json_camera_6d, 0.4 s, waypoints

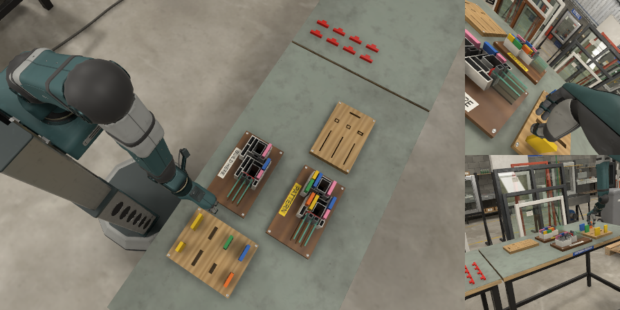R -86 150 990, -2 34 94, 85 50 -16, 18, tips 15 30 124, 21 63 125, 4 63 126. Base. Camera 1960, 2 -33 -94
{"arm": {"position": [-0.086, 0.150, 0.990], "rotation": [0.528, -0.796, 0.295, 0.849, 0.502, -0.164], "gripper": 0.018, "thumb": [0.015, 0.030, 0.124], "index": [0.021, 0.063, 0.125], "middle": [0.004, 0.063, 0.126]}, "base": [0.000, 0.000, 0.000]}

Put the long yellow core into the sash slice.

{"arm": {"position": [-0.086, 0.150, 0.991], "rotation": [0.528, -0.796, 0.295, 0.849, 0.502, -0.164], "gripper": 0.017, "thumb": [0.015, 0.031, 0.124], "index": [0.021, 0.062, 0.125], "middle": [0.004, 0.063, 0.126]}, "base": [-0.055, 0.000, 0.000]}
